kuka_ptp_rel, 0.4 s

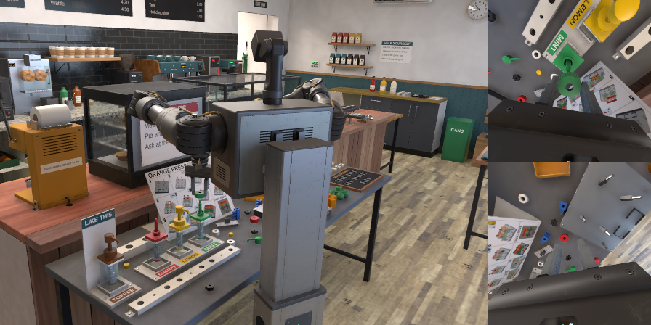R joints 105 33 -123 87 -65 14 -12, 581 -318 272, 0 1 -100, -42 -91 -1, 32. L joints 96 11 -112 112 -69 -2 152, 436 88 234, 0 0 -100, 61 79 0, 41. Torso joints 910. Base. Camera -1046 704 856, 84 -46 -29, -48 -88 3

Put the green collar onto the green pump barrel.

R: PTP_REL {A1 -0.03, A2 -0.05, A3 -0.02, A4 -0.11, A5 0.01, A6 0.04, A7 -0.05}
L: PTP_REL {A1 -1.89, A2 0.32, A3 -0.79, A4 2.20, A5 0.22, A6 -2.94, A7 1.64}
L: GRIP(37.1)
